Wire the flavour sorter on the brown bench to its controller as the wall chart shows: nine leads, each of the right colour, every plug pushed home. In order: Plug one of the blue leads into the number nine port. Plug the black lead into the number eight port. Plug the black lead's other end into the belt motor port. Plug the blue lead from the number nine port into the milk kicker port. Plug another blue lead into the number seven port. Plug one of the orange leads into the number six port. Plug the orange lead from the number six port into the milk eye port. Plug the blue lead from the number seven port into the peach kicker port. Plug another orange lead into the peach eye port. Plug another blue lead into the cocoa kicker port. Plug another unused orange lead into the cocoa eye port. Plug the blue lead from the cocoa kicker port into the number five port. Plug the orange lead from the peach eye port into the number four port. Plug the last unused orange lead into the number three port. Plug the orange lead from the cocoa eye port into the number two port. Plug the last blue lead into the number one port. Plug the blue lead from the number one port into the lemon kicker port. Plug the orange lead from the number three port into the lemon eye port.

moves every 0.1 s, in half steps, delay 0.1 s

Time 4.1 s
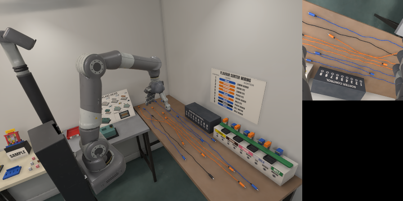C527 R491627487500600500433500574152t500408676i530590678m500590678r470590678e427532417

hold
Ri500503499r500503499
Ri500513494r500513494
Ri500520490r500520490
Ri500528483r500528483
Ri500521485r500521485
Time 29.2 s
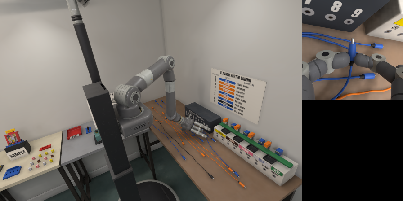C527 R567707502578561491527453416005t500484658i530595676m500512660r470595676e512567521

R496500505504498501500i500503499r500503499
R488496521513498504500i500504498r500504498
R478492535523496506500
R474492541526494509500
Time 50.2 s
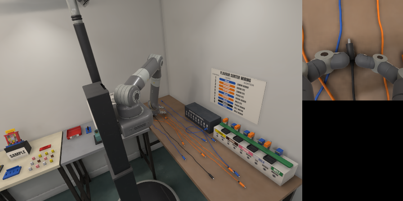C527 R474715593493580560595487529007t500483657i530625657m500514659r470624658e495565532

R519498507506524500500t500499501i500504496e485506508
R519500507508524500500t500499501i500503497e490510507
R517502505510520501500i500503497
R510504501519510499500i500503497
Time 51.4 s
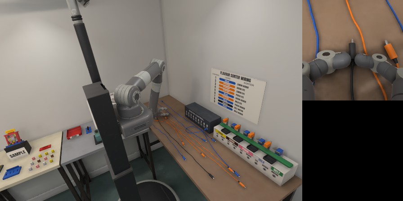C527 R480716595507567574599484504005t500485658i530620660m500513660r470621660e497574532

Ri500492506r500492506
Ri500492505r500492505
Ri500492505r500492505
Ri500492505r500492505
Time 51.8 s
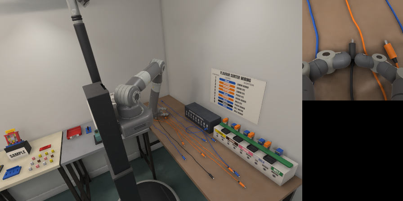C527 R481716595508567574599484504005t500485659i530611668m500513660r470615664e497574532

Ri500492505r500492505
R498498501i500492505r500492505
R498490501
R502478499r500492505
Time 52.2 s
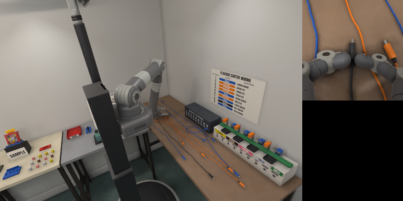C527 R481716595508567574599483504005t500485659i530601674m500513660r470613666e497573532

R518466497502504501500i500499500r500493504
R535460493504508499500r500493504
R552460485507514498500e517472484
R569462478510520494500i500498501r500495503
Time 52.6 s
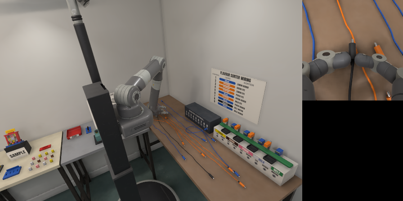C527 R484709594510566574599484501005t500485659i530598675m500513660r470603671e499568530

R578466468510524493500i500497501r500495503
R585470457508528492500r500495503
R587474450507528491500
R583478442505528489500e524494482
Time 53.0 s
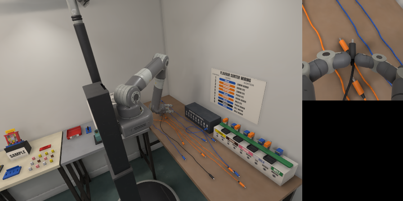C527 R501701587526560575596480483005t500485659i530595676m500513660r470597675e505564525

R580482437505530489500
R577484432503530490500
R574488427498530491500
R572492422496530491500
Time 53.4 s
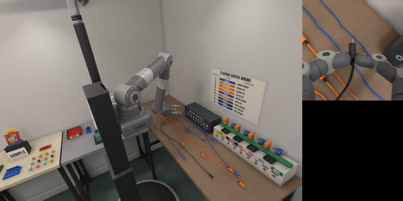C527 R519697574546556569589474462005t500485659i530595676m500513660r470595676e511562520

R568494421496530491500e516502486
R562498420496532493500
R561498417493532494500
R557502414491532493500
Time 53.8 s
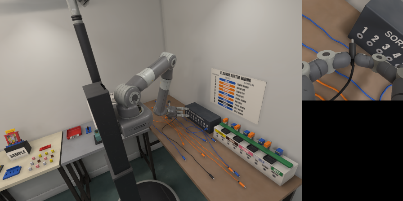C527 R535695556563554555576468444005t500485659i530595676m500513660r470595676e516562516

R555504414491534495500
R551508413490534497500
R550512410490536499500
R547516414489536501500
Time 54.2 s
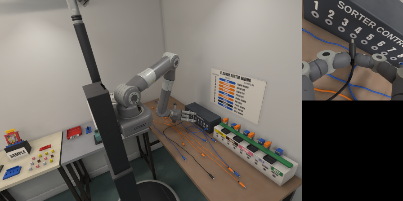C527 R547696536576555534559462429005t500485659i530595676m500513660r470595676e520562512

R545520419489534503500
R543524427489532503500
R542526439490530506500
R540530455490526506500
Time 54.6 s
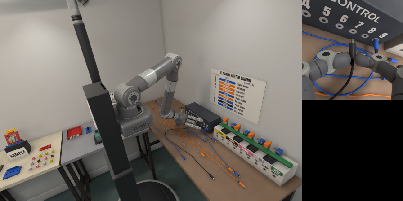C527 R558700517581558509541457420005t500485659i530595676m500513660r470595676e523564509

R534532476493522504500
R525526492495516503500
R513514499497508503500
hold
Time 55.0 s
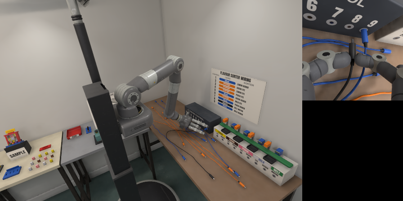C527 R565707511579561493528453416005t500485659i530595676m500513660r470595676e525567508

hold
hold
R507500506501500498500
R515500513
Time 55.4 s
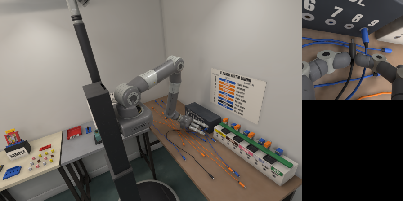C527 R566707511578562492528453416005t500485659i530595676m500513660r470595676e526567507

R518500516501498498500
R517498515501498496500e506504493
R512498510e506504493
R509500505e503498497
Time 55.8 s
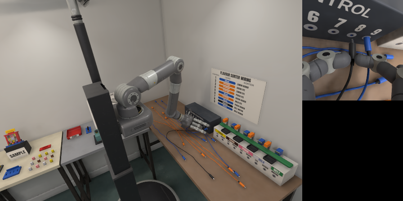C527 R569707514580560493528453416005t500485659i530595676m500513660r470595676e526568507

R510500503
R508500502501498498500
R504500499505492489500
R503502497508484479500
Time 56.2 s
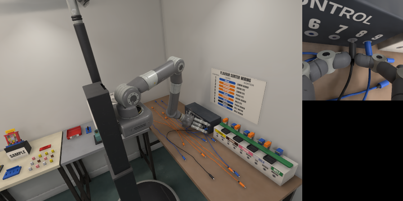C527 R571707515580559493528453416005t500485659i530595676m500513660r470595676e526569507

R501502496509482476500
R501500496509482476500
R501502496509482476500
R501504496509482476500
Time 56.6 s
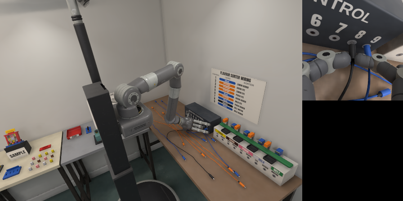C527 R571707514589545507531453417005t500485658i530595676m500513660r470595676e525578510

R502502499504488485500
R506500502502496494500
R507498504
R508500502
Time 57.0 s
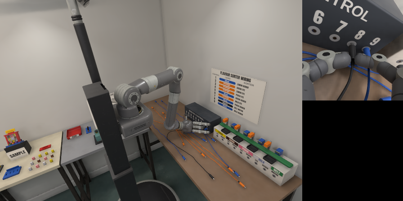C527 R571707514592535517533453418005t500485658i530595676m500513660r470595676e524586512

R508500502
hold
hold
Rt500504498m500495498
R504498501t500500501m500499500
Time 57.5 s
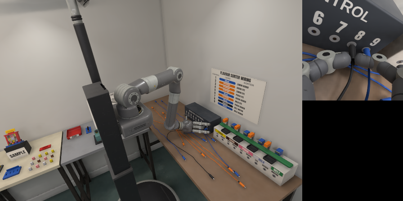C527 R572707514592535517533453418005t500485658i530595676m500513660r470595676e524586512

R502498501t500498500m500501500
R500502500499502502500t500497500m500503500
R493504494498506508500t500496500m500504500
R488504490494508513500t500497500m500503500
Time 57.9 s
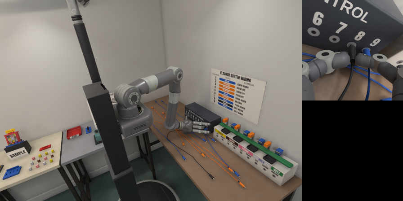C527 R572707514592536516532453418008t500483659i530595676m500515660r470595676e524586512

R486504490493510517500i500514493r500513493
R490504491493510517500i500520489r500517491
R493504494495506511500t500500499i500522486r500519488
Ri500515489r500516489
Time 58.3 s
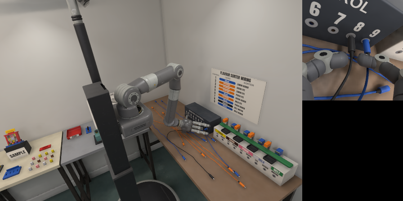C527 R569709512588546508532453418013t500481658i530610668m500517660r470609669e525580511

Ri500511492r500512490
Rt500504500i500507494m500496500r500509493
Rt500505500m500495500
Rm500495500
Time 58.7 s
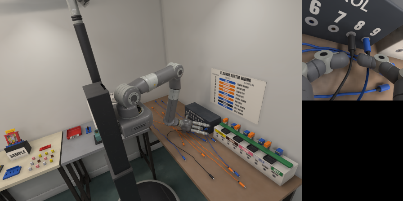C527 R569709512588547507532453418009t500483658i530623658m500515660r470621660e525579511

R502500501t500504500m500495500
Rt500504500m500495500
Rm500495500
Rt500504500m500499500
Rt500501499m500497498
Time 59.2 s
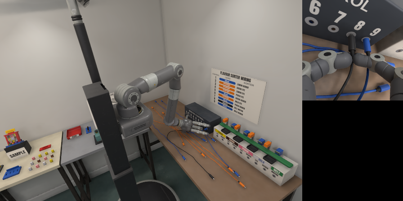C527 R569709512588547507532453418000t500487658i530624657m500510661r470623658e525579511

Rt500503498i500496503m500493496r500499501
Ri500494505r500496503
Ri500494505r500495504
Ri500495504r500496504
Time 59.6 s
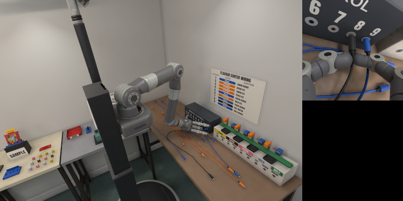C527 R569709512588547507532453418000t500487658i530621660m500510661r470622660e525579511

Rt500503498i500494505r500493505
Rt500504498i500493505m500492496
Rt500504497i500492505m500491495r500496503
Rt500505497i500492505r500501499
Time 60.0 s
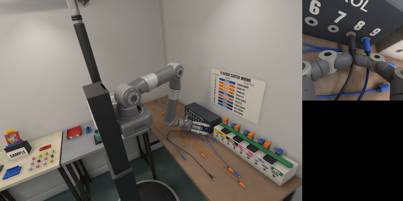C527 R569709512588547507532453418000t500487658i530614665m500510661r470611668e525579511

Ri500492505m500490495r500502499
R502500501i500492505r500501500
R503500503i500492505
R505500504i500491504r500499501
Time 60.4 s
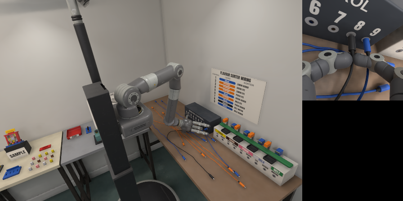C527 R569709512588547507532453418000t500487658i530604671m500510661r470609669e525579511

R511498505
R517498507
R520498510
R522498510
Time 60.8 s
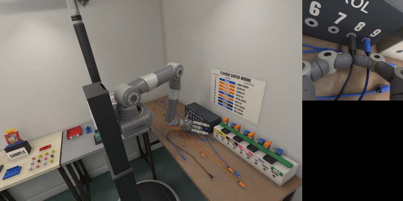C527 R570709512588547507532453418000t500487658i530595675m500510660r470608670e525579510

R519498507
Ri500499501m500490495r500499500
hold
Rr500498501
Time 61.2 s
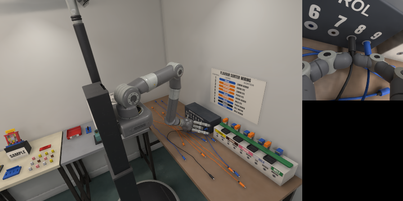C527 R571709513588547507532453418000t500487657i530595676m500510660r470608670e525578510

R515498506r500497502
R507498504t500503499i500508496m500494497r500502499
R500500500t500498500i500520489m500501499r500512491
R496498499t500495500i500520488m500506500r500517487
R490494497t500494500i500516489m500507500r500516488
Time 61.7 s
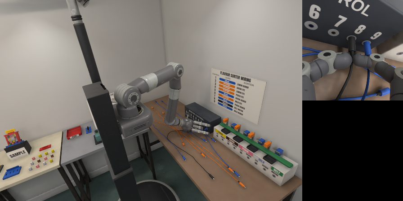C527 R571709513588547507532453418000t500486657i530603672m500510660r470609669e525579510

R485482494502502501500t500495501i500514489m500506501
R482466491502504499500
R481454480506512493500t500499500
R480448467509522490500
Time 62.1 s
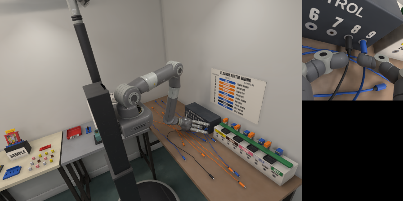C527 R568704512588546507531454417012t500481658i530623659m500517660r470624657e524575511

R481444455510528488500e493474502
R481446443510532486500
R483450433510534486500
R485456429510534488500
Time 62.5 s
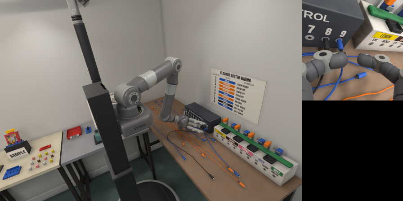C527 R563692502592539493510459410013t500481658i530624657m500517660r470624657e522569512

R488462426509536490500
R489470422508536492500e502484492
R489478420508536494500e508486486
R489484420507538496500e512488480
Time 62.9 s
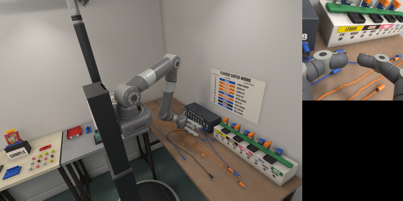C527 R560684485590535472484466407013t500481658i530625657m500517660r470624657e522564511

R489490420507538496500e517490476
R491496421507536498500e524494467
R493504421508536500500
R492508423508536502500
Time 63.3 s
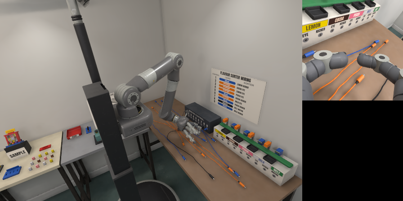C527 R558681467580535451459472413013t500481658i530625657m500517660r470624657e525561505

R492512425510536503500
R493518428512536503500e535492441
R497522431511534505500e538494432
R498524433511534505500e536494429
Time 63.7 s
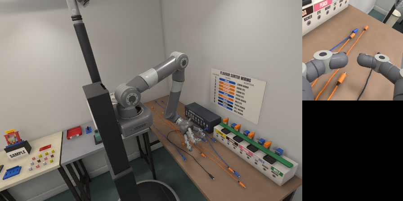C527 R556684450564540434437478426013t500481658i530625657m500517660r470624657e532560495

R497528435513534506500
R496532439515532506500
R496534439517532507500
R497534443517532507500
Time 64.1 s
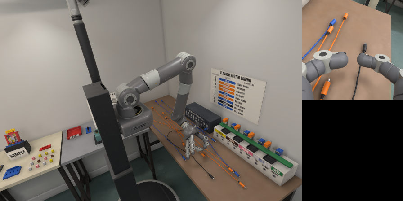C527 R555691435544549425421481442013t500481658i530625657m500517660r470624657e539560480

R499536446517530507500e522500413
R500540448519530507500
R501540451519530505500
R501536459517526505500
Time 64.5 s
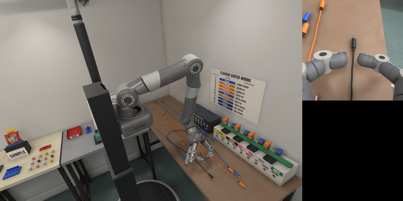C527 R554700423523560423410484460013t500481658i530625657m500517660r470624657e544560462

R500522477512514503500
hold
hold
hold
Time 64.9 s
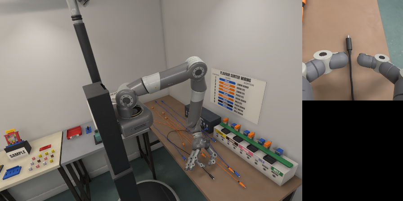C527 R554705417512567427406485470013t500481658i530625657m500517660r470624657e545561453

R502514484
R506530471
R508536465e508532471
R509534467
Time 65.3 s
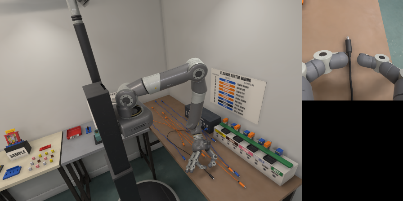C527 R554708414512567427406484470013t500481658i530625657m500517660r470624657e546564451

R506528479
R503522490t500504500m500496500
R501516498t500505500m500495500
R500510500m500495500
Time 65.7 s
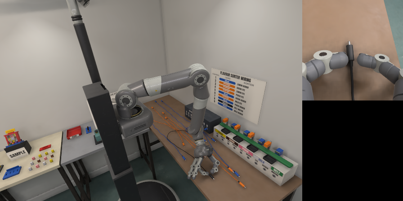C527 R556714410512567427406484470012t500481658i530625657m500517660r470624657e547570448

R500504500t500504500m500495500
R500502500t500499500m500498499
Rt500502498i500496503m500494496r500496503
Rt500504497i500493506m500490494r500493506
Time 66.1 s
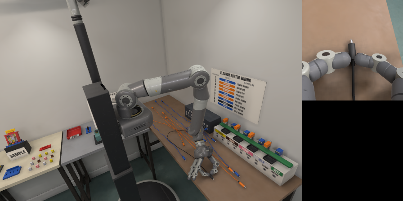C527 R556716410512567427406485470005t500485658i530625657m500513661r470624657e548571448

Rt500506496i500492506m500490494r500493506
Ri500492506m500489494r500492506
Ri500492506r500492506
Ri500492505r500492506
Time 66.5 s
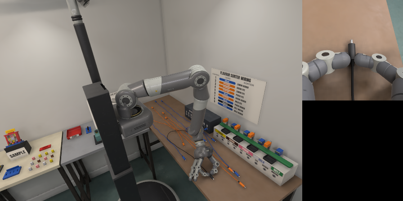C527 R556716409512567427406485470005t500484658i530616663m500513660r470617664e548572448

R500500500i500492505r500492505
R500492500i500492505r500492505
R502480501i500492505r500492505
R514468496502494501500i500492504r500492505
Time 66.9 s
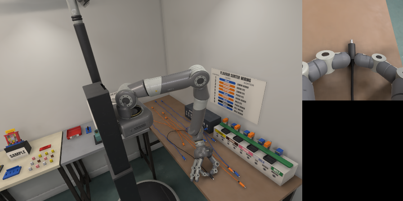C527 R556715409512567427406484470005t500484658i530607670m500513660r470608669e547571448

R524464490503488503500i500492504r500493504
R533464484506480508500i500493503r500496502e489456466
R540466482506472510500e486452453
R543468481506468510500r500498501
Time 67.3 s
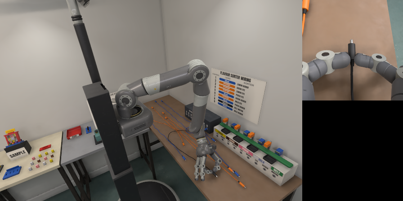C527 R561708408517569430410483461005t500484658i530597675m500513660r470600674e546562444

R547472482505466512500
R549476481503466511500
R550480479500468508500
R550482479498468508500
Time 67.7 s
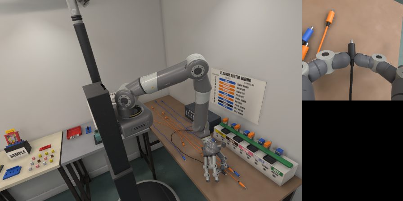C527 R571702404527573438424477439005t500484658i530595676m500513660r470598675e542554435

R551484481498466508500
R551488481496466507500e490490468
R552492479496466507500e492496469
R552494479495466505500
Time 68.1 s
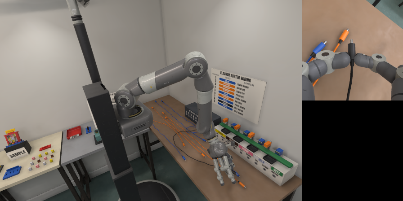C527 R583699400538574444444470423005t500484658i530595676m500513660r470598675e540550430

R551496481493466502500
R549500481494466500500
R549504481494466500500
R547506480494466500500
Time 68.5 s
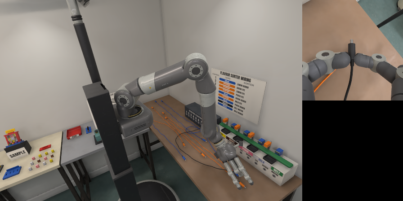C527 R594698395549573452466465413005t500484658i530595676m500513660r470598675e539551425

R547508482494466498500
R546510484493466496500
R544514483493464494500
R542516483495464495500
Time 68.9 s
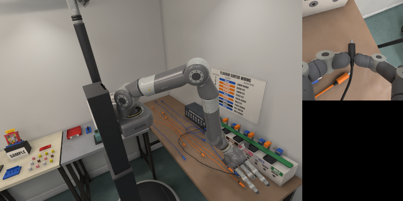C527 R605700392560570461489459409005t500484658i530595676m500513660r470598675e539556418

R540516482496466493500
R539518486496466491500
R539520488498466491500
R536522489500466492500
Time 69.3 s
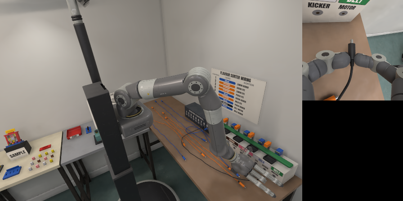C527 R615703388572565476512455412005t500484658i530595676m500513660r470598675e537563407

R532522490500470492500
R518514495500482494500
hold
hold
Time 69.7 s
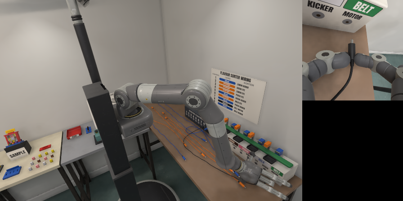C527 R622708386578562490527453416005t500484658i530595676m500513660r470598675e533572397

hold
R507500506
R513500512
R517500513
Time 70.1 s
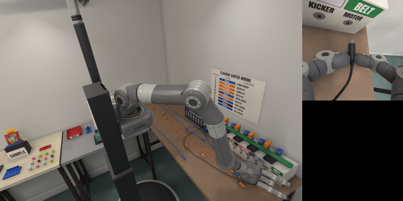C527 R622707387578561491527453416005t500484658i530595676m500513660r470598675e533572397

R517500513501498498500
R517500513
R515500513
R512498510
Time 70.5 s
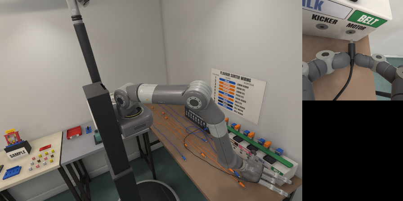C527 R626708390579561492527453416005t500484658i530595676m500513660r470598675e535574399

R509500505
R508500502
R507500504501500498500
R504500501505492489500
